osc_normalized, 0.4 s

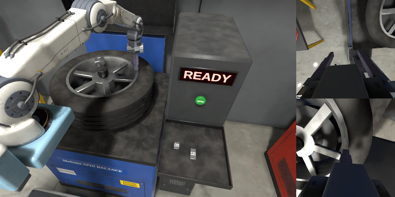R 856 -333 24, 0 0 -100, 26 -96 0, 0. L 645 294 256, 0 0 -100, 0 -100 0, 80. Camera 62 -552 570, 71 14 -69, 19 -98 0

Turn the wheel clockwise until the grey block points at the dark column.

[0.000, 0.000, -0.083, 0.000, 0.000, 0.000, 1.00, 0.000, 0.000, 0.000, 0.000, 0.000, 0.000, -1.00]
